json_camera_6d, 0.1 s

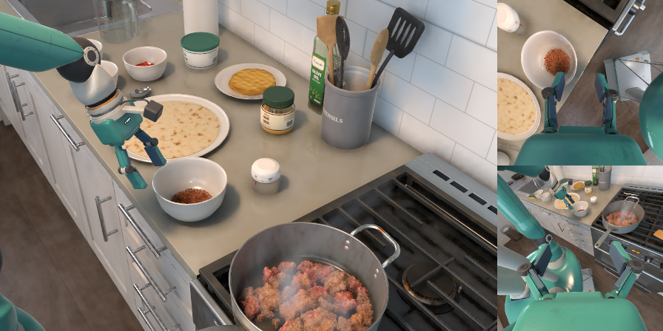R -233 151 423, 20 -25 95, 94 31 -12, 96. L -183 9 984, 39 77 50, -43 64 -64, 53. Camera 773, 1 -78 -62
{"right": {"position": [-0.233, 0.151, 0.423], "rotation": [0.264, -0.917, -0.298, 0.944, 0.309, -0.115], "gripper": 0.096}, "left": {"position": [-0.183, 0.009, 0.984], "rotation": [0.815, -0.037, -0.578, -0.425, 0.638, -0.642], "gripper": 0.053}}

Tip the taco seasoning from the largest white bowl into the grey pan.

{"right": {"position": [-0.233, 0.151, 0.423], "rotation": [0.264, -0.917, -0.298, 0.944, 0.309, -0.115], "gripper": 0.096}, "left": {"position": [-0.174, 0.031, 1.009], "rotation": [0.856, 0.015, -0.517, -0.385, 0.686, -0.618], "gripper": 0.053}}
